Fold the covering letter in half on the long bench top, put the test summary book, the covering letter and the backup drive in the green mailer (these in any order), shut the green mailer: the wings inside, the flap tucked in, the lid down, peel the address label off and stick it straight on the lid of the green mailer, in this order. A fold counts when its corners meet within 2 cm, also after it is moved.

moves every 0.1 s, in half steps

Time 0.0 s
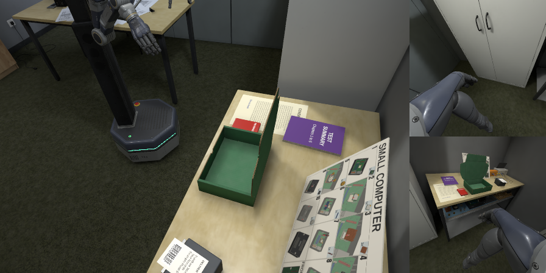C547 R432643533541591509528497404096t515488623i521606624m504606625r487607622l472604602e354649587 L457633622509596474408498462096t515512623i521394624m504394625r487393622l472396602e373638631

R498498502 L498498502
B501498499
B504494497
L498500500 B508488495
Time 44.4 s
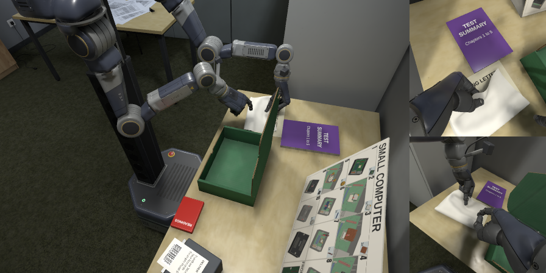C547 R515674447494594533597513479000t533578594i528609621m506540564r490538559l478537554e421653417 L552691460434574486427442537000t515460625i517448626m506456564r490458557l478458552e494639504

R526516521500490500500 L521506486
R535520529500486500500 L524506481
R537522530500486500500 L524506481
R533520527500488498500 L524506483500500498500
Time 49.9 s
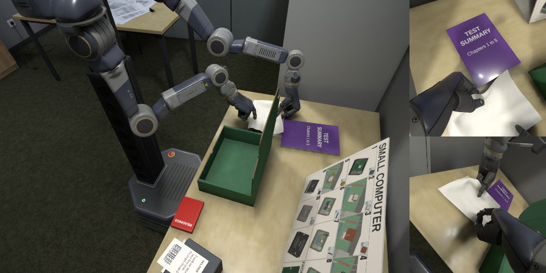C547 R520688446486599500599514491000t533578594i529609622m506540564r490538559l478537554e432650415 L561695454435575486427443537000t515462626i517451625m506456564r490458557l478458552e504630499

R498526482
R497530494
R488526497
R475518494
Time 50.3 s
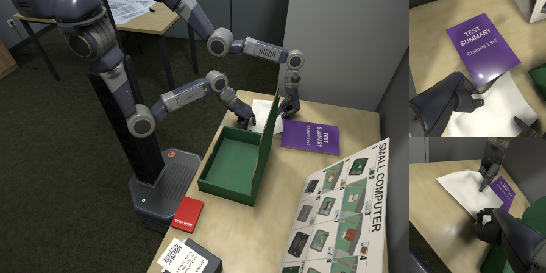C547 R518693444486599498599514492000t533578594i529611621m506540564r490538559l478537554e430651415 L561695454435575486427443537000t515462626i517451625m506456564r490458557l478458552e504630499

R467508491
R461506490498502500500
R459504490i498494502
R461504490i498492503
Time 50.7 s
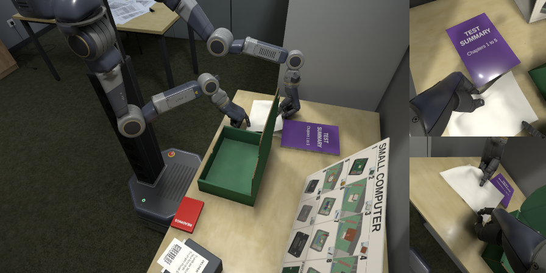C547 R511694442487599498599513491000t533578594i529613620m506540564r490538559l478537554e421653417 L561695454435575486427443537000t515462626i518451625m506456564r490458557l478458552e504630499

R475502493500500502500i498492502 Lt500487496
R490500499i499494502
R501484506i499495502
R507468513i499495502
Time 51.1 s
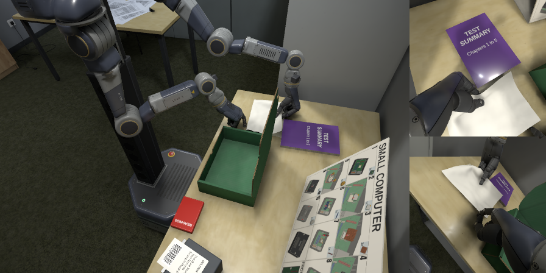C547 R510692443486599498599514491000t533578594i528607622m506540564r490538559l478537554e418653418 L561695454435575486427443537000t515462626i518451625m506456564r490458557l478458552e504630499

R522464520504500500500i500501500
R539472526510500499500i501503499
R556486534516500500500i501504499
R566498539520500500500
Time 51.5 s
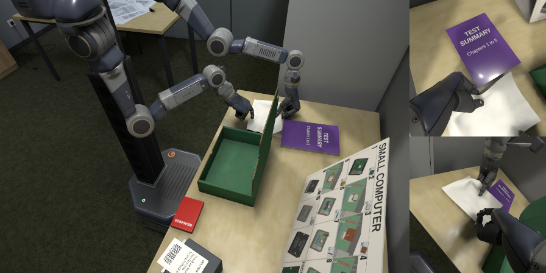C547 R519687449486599506599514492000t533578594i529609622m506540564r490538559l478537554e429651415 L561695454435575486427443537000t514462626i518451625m506456564r490458557l478458552e504630499

R560504536518500498500
R545508528514500497500e541484490
R524518516508500497500
R511524505
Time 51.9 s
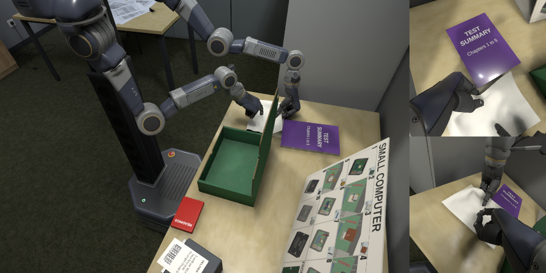C547 R528690454487598514599514493000t533578594i529610622m506540564r490538559l478537554e439648413 L561695454435575486427443537000t514462626i518451625m506456564r490458557l478458552e504629499

R500518504502500500500
hold
hold
hold
R500512498 L494494503t502489496i500505498m500500501
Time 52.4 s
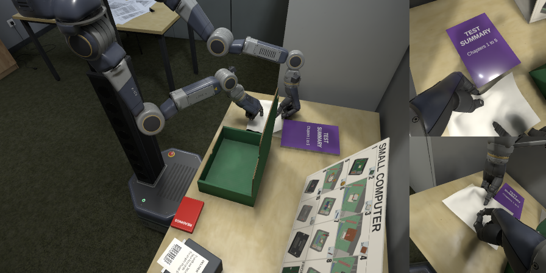C547 R528692455487598515599514493000t533578594i529610622m506540564r490538559l478537554e439648414 L561695454435575486427443537000t514462626i518451625m506456564r490458557l478458552e504629499

R500522500 L492488505t502497498i499496500m500500504r500500503l500500501
R498518500 L493484507t502506499i498487501m500501507r500501504l501502505
L499482506t502510499i498485500m500501508r500502507l501502507
Ri500501499 L517482504497500494500t501511500i499486500m500502505
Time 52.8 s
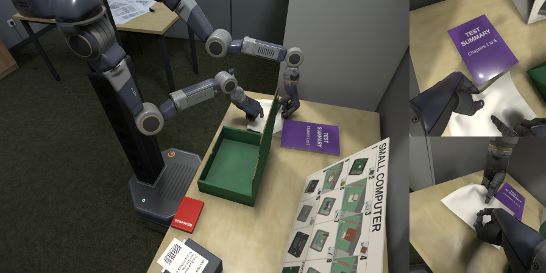C547 R529694455488598515599513493000t533578594i529609622m506540564r490538559l478537554e438648414 L561693454435575486427443537000t515464624i516444625m506457569r490459561l479460555e503631500

L536482502497500486500t500506500i499493500m500500503r500501504l500501503
L546484501494500481500i500498500m500499502
L546482501494500477500m500499501
L532470503491500473500
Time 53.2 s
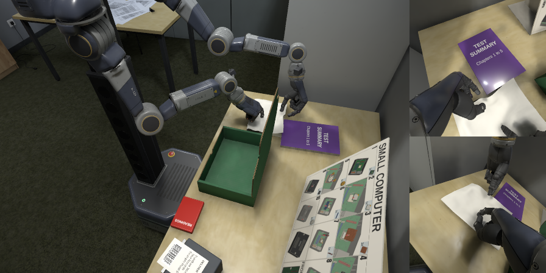C547 R529694455489598515599513493000t533578594i529610621m506540564r490538559l478537554e438648414 L570689455445582483420454539011t515472624i515434625m506457574r490460566l479461560e505630501

L516458502491500469500
L500448504488500465500
L492446505489500467500
L492464503494500481500e463524494
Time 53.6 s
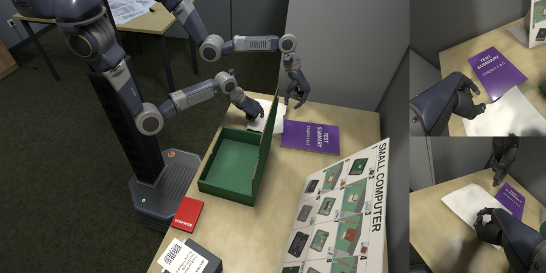C547 R529695455489598515599513493000t533578594i529610621m506540564r490538559l478537554e438648414 L573679455467591476411479541011t515472624i515435625m506457574r490460566l479461560e495639504

Ri499500501 Le483504474
L498500498500500500500e493494467
L500500500e493492467
R496506500 Le495490466
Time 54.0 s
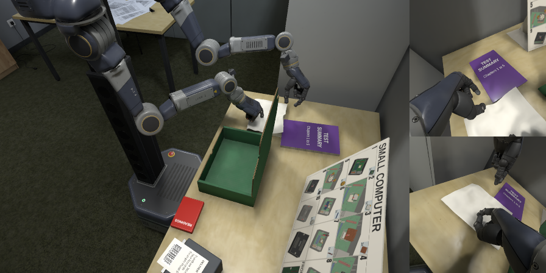C547 R529694455489598515599512494000t533578594i529610622m506540564r490538559l478537554e438649414 L573677455470592476411481541011t515472624i515435625m506457574r490460566l479461560e491639498

Le494490464
Le494488464
Lt500501500i500499500e495486466
R484506506 L490486505495500490500t500510500i500490500e476502478
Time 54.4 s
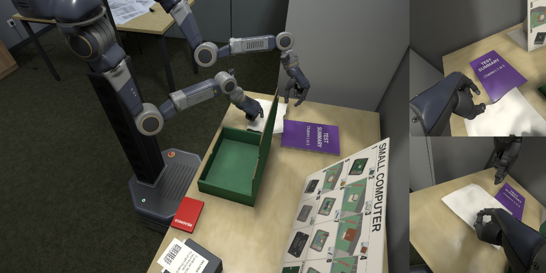C547 R529694455489598515599512493000t533578594i529610622m506540564r490538559l478537554e438649414 L573677455469592476411481541011t515472624i516434625m506457574r490460566l479461560e490637490

R465506514 L475466515490498477500t500512500i500488500
R450506523 L455454531485496469500
R444504526i500496501 L436454543483494468500
R442504526i500495502 L427460550481494470500
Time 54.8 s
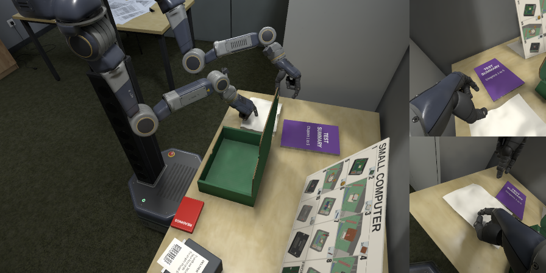C547 R522695458489598515599512493000t533578594i529614620m506540564r490538559l478537554e431651415 L567670459486594467408501540028t515483625i516423625m506457574r490460566l479461560e474646495

R444504526i500495502 L425462552479494470500
R448504525i499495502 L425464552477494470500
R448504523i499494502 L423466550479496472500
R448506523 L422472546481496472500
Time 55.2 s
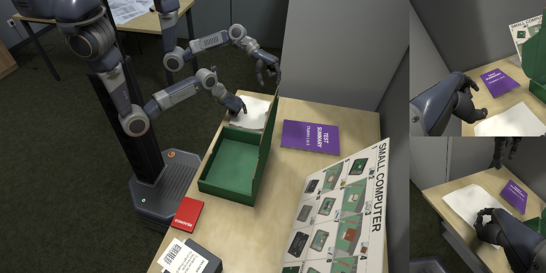C547 R512694463489598515599513493000t533578594i529612621m506540564r490538559l478537554e423653418 L552662470509588454410527534029t515484624i515422625m506457574r490460566l479461560e451653519

R450506523 L420482540483496472500
R452506521i500495501 L415492533483496474500
R454506521 L410504525487496473500
R458506518 L406516522489496475500
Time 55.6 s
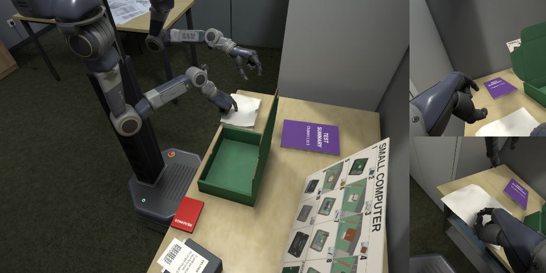C547 R501694468489598515599512493000t533578594i529610621m506540564r490538559l478537554e415653420 L533658479531577444419552526029t515484624i515422625m506457574r490460566l479461560e429642552

R469504513 L401526518493496475500
Ri499496502 L399534518495494474500
L399538518497494474500
L401538514498496476500
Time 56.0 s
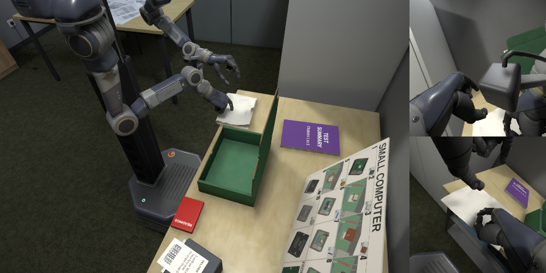C547 R498694470489598515599512493000t533578594i529609621m506540564r490538559l478537554e413653420 L513664483548567444429568521029t515484624i515422625m506457574r490460566l479461560e427621576

L412532509498498478500
L430524507496498482500
Ri500497501 L456516503497500490500
L482508500
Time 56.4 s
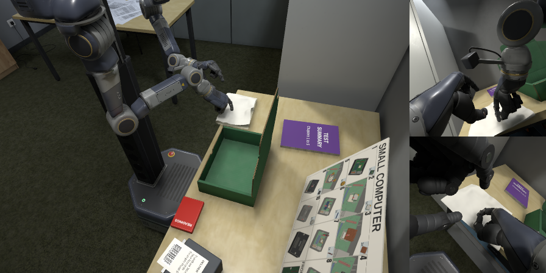C547 R498694470489598515599512493000t533578594i529609622m506540564r490538559l478537554e413653420 L499669485557559443439577519029t515484624i515422625m506457574r490460566l479461560e426618578

Ri500497501
Ri500498501
hold
R488506501
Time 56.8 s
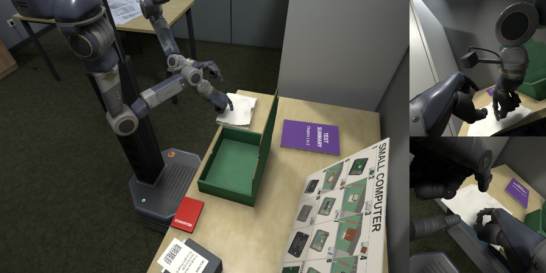C547 R498694470489598515599512493000t533578594i529609622m506540564r490538559l478537554e413653420 L498669485557559443439577519029t515484624i515422625m506457574r490460566l479461560e426618578

R479506506
R481492506i499497501
R488476503
R500462496498500500500i500499500
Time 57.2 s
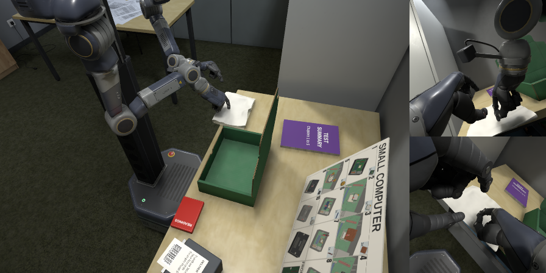C547 R495691471488598515599513493000t533578594i528607622m506540564r490538559l478537554e412653420 L498669485557559443438577519029t515484624i515422625m506457574r490460566l479461560e426618578

R505458489496500496500i500502499
R514466476491500491500
R524478461486500485500
R529486453482502484500
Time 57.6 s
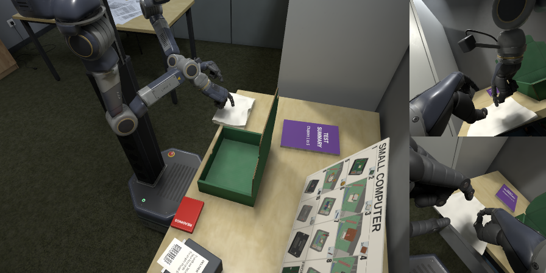C547 R500685464496600507600505492000t533578594i528609621m506540564r490538559l478537554e412653420 L498669485557560443438577519029t515484624i515422625m506457574r490460566l479461560e426618578

R531488453482502482500
R526492459484502484500
R519494468489502487500
R512496481493500493500
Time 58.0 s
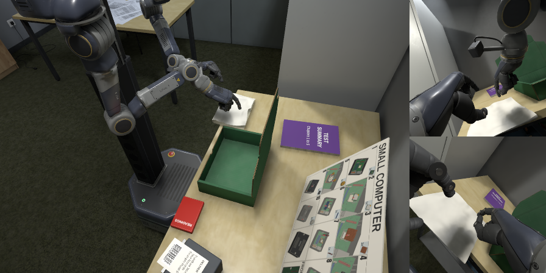C547 R505683456506600497599494491000t533578594i528609621m506540564r490538559l478537554e410653421 L498669485557560443438577519029t515484624i515422625m506457574r490460566l479461560e426618578

hold
hold
hold
R507506513
R519514528
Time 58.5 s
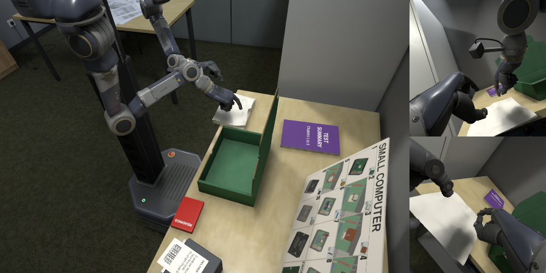C547 R506684457507600496599493491000t533578594i528609621m506540564r490538559l478537554e412653421 L498669485557560443438577519029t515484624i515422625m506457574r490460566l479461560e426618578

R524520534
R521522530
R512526519
R503528510
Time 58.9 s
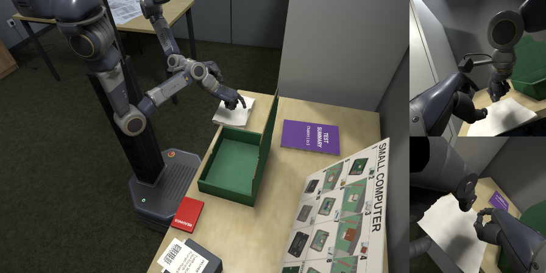C547 R511688463506600496599493491000t533578594i528609621m506540564r490538559l478537554e420653419 L498669485557560443438576519029t515484624i515422625m506457574r490460566l479461560e426618578

R500530502
R498530498
R498532498
R498528500
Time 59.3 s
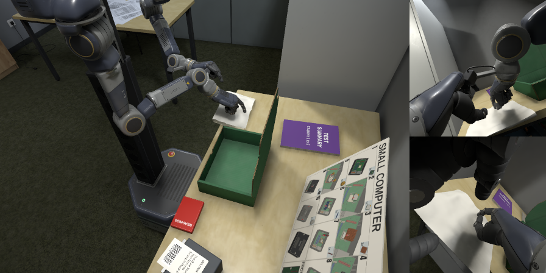C547 R511696463506600496599493491000t533578594i528610621m506540564r490538559l478537554e419653419 L498669485557560443438577519029t515484624i515422625m506457574r490460566l479461560e426618578

R498516500
R496504498i501500500
R495486494
R495468490
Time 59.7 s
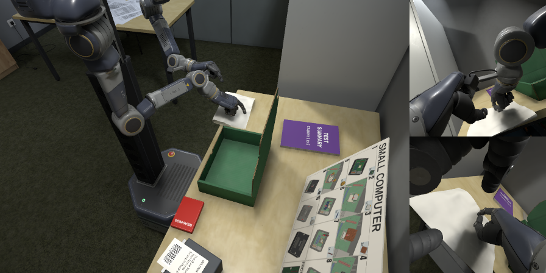C547 R511696463507600496599493491000t533578594i529611621m506540564r490538559l478537554e418653419 L498669485557560443438577519029t515484624i515422625m506457574r490460566l479461560e426618578

R494458479498500500500
R489462469496500500500
R483476453496500500500
R480492442494500501500
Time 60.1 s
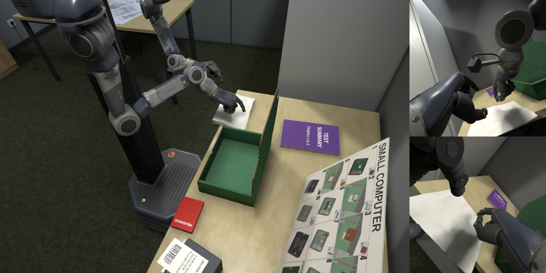C547 R509689456507600494599493491000t533578594i529610621m506540564r490538559l478537554e413653420 L498669485557560443438577519029t515484624i515422625m506457574r490460566l479461560e426618578

R483504448494500501500
R488514459496500500500
R493524475
R497530488
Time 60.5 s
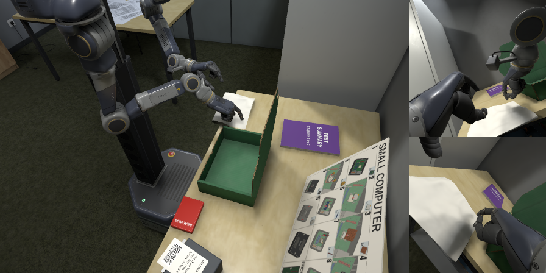C547 R506692447506599491599493492000t533578594i529610621m506540564r490538559l478537554e405653423 L498669485557560443438577519029t515484624i515422625m506457574r490460566l479461560e426618578

R499532494
R500530496
R498518498
hold
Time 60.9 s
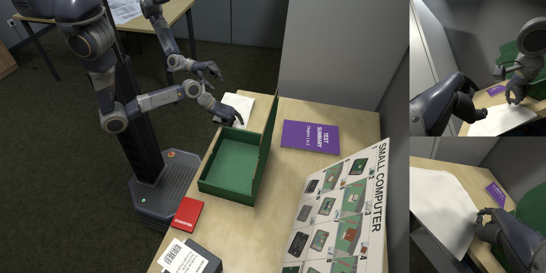C547 R506697447507599491599492492000t533578594i529611621m506540564r490538559l478537554e404653423 L498669485557560443438577519029t515484624i515422625m506457574r490460566l479461560e426618578

hold
R498500500i499498501
R498484500
R496462500i499497502
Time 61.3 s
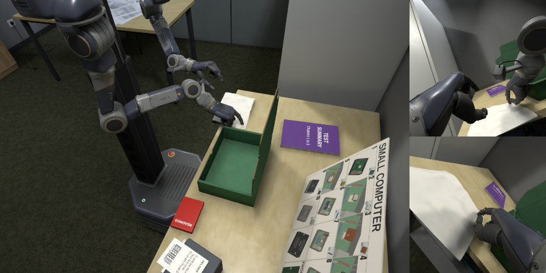C547 R506696447506599491599493492000t533578594i529610621m506540564r490538559l478537554e404653423 L498669485557560443438577519029t515484624i515422625m506457574r490460566l479461560e426618578

R492446501i500499501
R486440501
R474432501
R466428498i500500499
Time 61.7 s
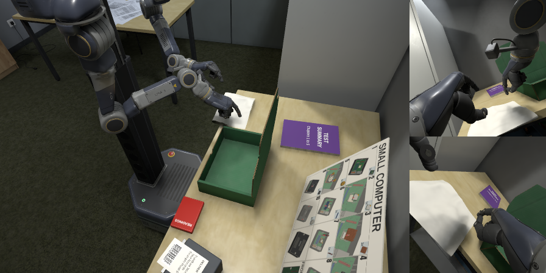C547 R503683447506599491599493492000t533578594i528609622m506540564r490538559l478537554e403652423 L498669485557560443438577519029t515484624i515422625m506457574r490460566l479461560e426618578

R466436498
R472450499
R486472499
hold
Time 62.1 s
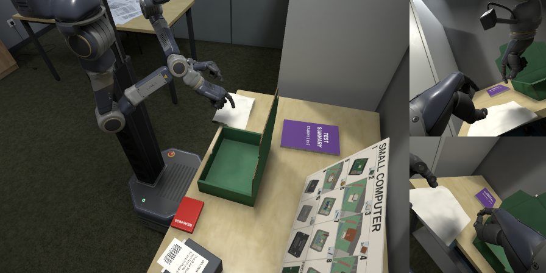C547 R498673447507599491599493492000t533578594i528609621m506540564r490538559l478537554e402652424 L498669485557559443438577519029t515484624i515422625m506457574r490460566l479461560e426618578

hold
hold
hold
hold
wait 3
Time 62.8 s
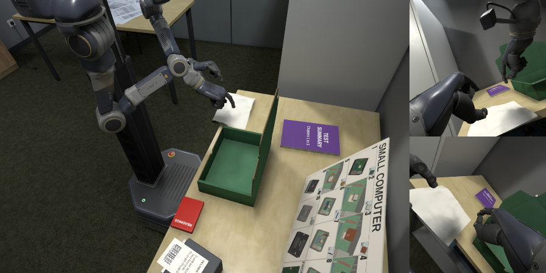C547 R498672447506599491599493492000t533578594i528609621m506540564r490538559l478537554e402652423 L498669485557560443438577519029t515484624i515422625m506457574r490460566l479461560e426618578

R492484481504502498500 L497522494500502500500
R486468459507504493500 L495546486500504500500
R478454440513504491500e449486535 L494566483500508500500
R474446426515504490500 L494578481502508500500
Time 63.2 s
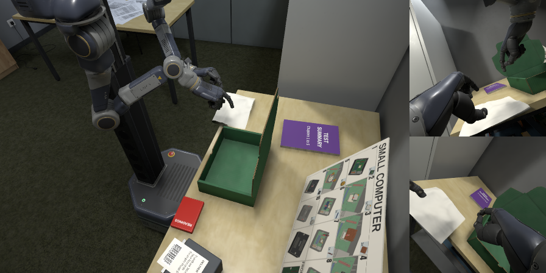C547 R495666439510599496599490489000t533578594i528609621m506540564r490538559l478537554e395651427 L498678483555560441439577521029t515484624i515422625m506457574r490460566l479461560e430623576

R472444418517504488500 L500572484502506500500
R471446415517504488500 L507562487500504500500e532536477
R471452411517506488500 L513556491e532534477
R471460409519506488500 L519548490
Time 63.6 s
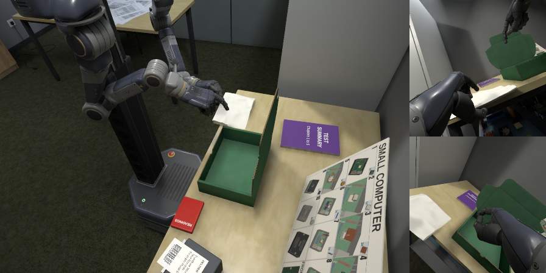C547 R490656424518598507597484485000t533578594i528609621m506540564r490538559l478537554e390648436 L498691480553559439440577523029t515484624i515422625m506457574r490460566l479461560e437632570

R470462407519504488500 L525530489
R470462407517504488500 L531512489
R471462409517504488500 L533502487
R471464409519504490500 L529500487t500496500i500503500
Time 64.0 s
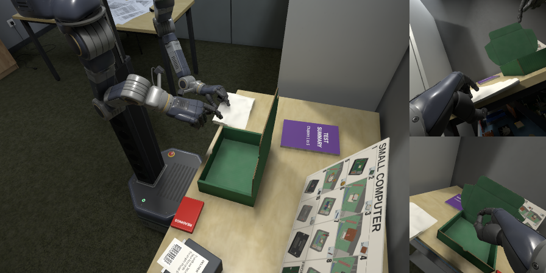C547 R484648404527594519595477478000t533578594i528609621m506540564r490538559l478537554e400650437 L505697478553559439440577523029t515484624i515422625m506457574r490460566l479461560e440636566

R473464410519504490500 L516498494t500495500
R473466416517504488500 L502496500t500491499i500507499m500500497r500499498l500499498
R477472432513504491500 L494494503t500495500i500504500m500499500r500499500l501500500
R481478452510502495500 L492494503t500496500i500504500m500500501r500500501l500500501
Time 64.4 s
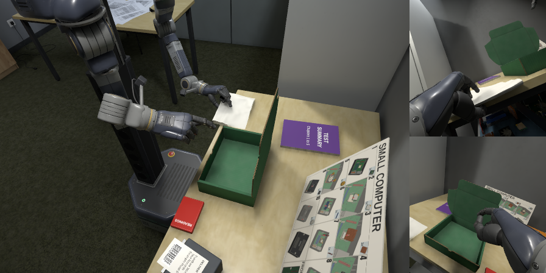C547 R479640385536589530592472472000t533578594i528609621m506540564r490538559l478537554e414653426 L507696477553560440440576523020t515478624i516427625m506457573r490460565l479461559e440636566

R489488475 L492494505t500498501i500503501l500500501
L492496505t500497500i500507500
R500500502500500500500 L492496503t500496500
L492496503t500495500i500508500
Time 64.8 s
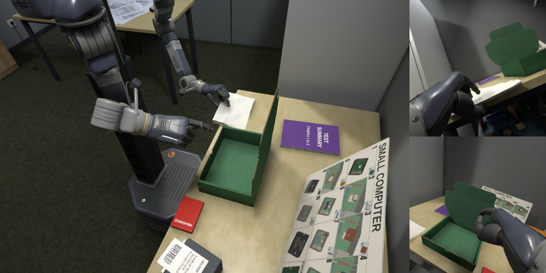C547 R477638381537587532592472471000t533578594i528609621m506540564r490538559l478537554e417653422 L506695477553560440440577523014t515474625i516433625m506457574r490460566l479461560e439635567

L494496503t500495500i500504500
L494496503t500496500i500504500
Lt499495500i500504500e479498494
L498498500t500497500i500502500e460502482
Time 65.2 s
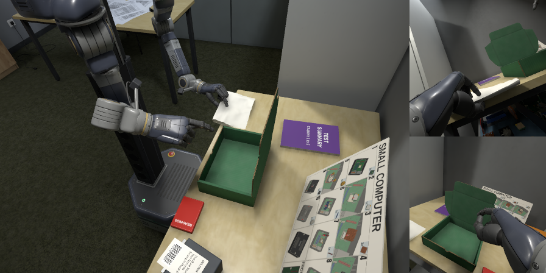C547 R477638381537587533591472471000t533578594i528609621m506540564r490538559l478537554e417653422 L505695478553560440440576523005t515468625i516439625m506457574r490460566l479461560e437635567

Lt500495499i500505499m500500499r500500499e453504475
Lt500498500i500502500m500499500r499500500e453504473
L498498500t500495499i500504499m500500499r500500499e455502470
Lt500492497i501508497m500500497r500499498l500500498e459502468
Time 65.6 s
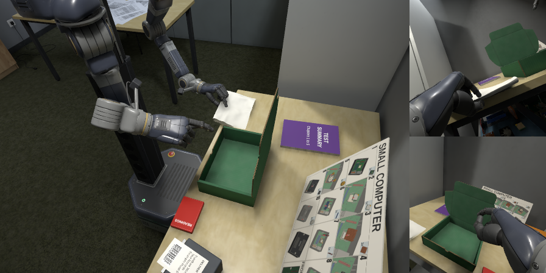C547 R477638381537587533591472471000t533578594i528609621m506540564r490538559l478537554e417653422 L505695478553560440440577523000t515465624i516442625m506456574r490460566l479461559e427636561

Lt501489497i502510497r500500497l501500497e462502466
Lt501494498i501506498m500500497r500500497e464502465
Li501504499m500500497r500500497l501499497e466502463
Lm500500497r500500497e470502463
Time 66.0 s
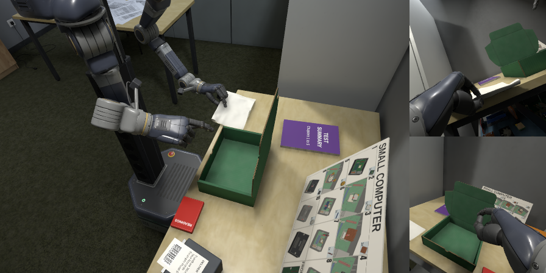C547 R477638381537587533591472471000t533578594i528609621m506540564r490538559l478537554e417653422 L505695478553560440440577523000t516461623i517446624m506456570r490460562l479460556e419636553

L496498502t500491497i501508497m500500497r500500497l500500498
L494496503m500500497r500500497l500500498
Li501509497m500500497l500500498
L498496502t501491497m500500497r500499497l500499498
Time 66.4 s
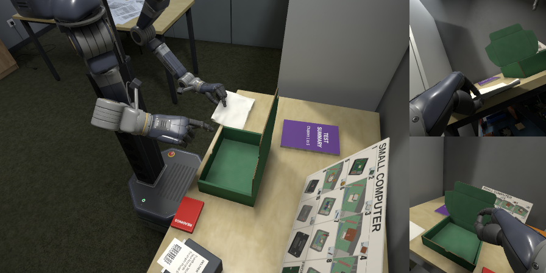C547 R477638381537587533591472471000t533578594i528609621m506540564r490538559l478537554e417653422 L504694478553560440440577523000t515461623i516446624m506456567r490460559l479460553e416636551

L498480502m500500497l500499498
L500458500t501490497
L500442500m500499498r499499499l500499499
L498436500l500499499
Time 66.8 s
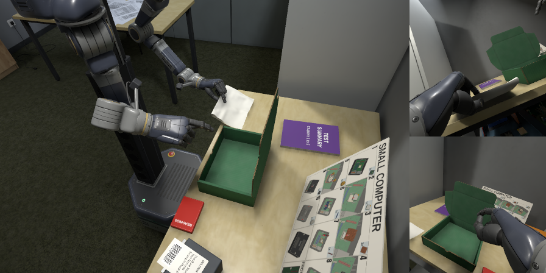C547 R477638381537587533591472471000t533578594i528609621m506540564r490538559l478537554e417653422 L504686478553560440440576523000t515461624i516446624m507456564r490459557l478459552e414632553

L498434502t501489496i502510496r500498499
L500434500
L500436500
L500436500
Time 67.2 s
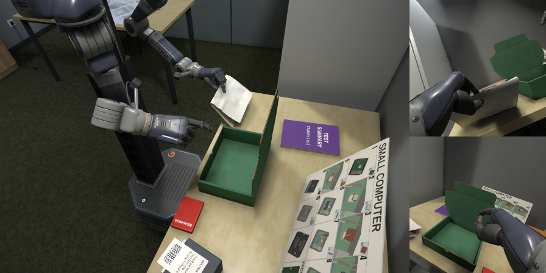C547 R477638381537587533591472471000t533578594i528609621m506540564r490538559l478537554e417653422 L504672478553560440440576523000t516461624i517446625m507455563r490457556l478458551e409627557

L501436494
L502438484500500502500
L507440467500500504500
L511444449502502504500
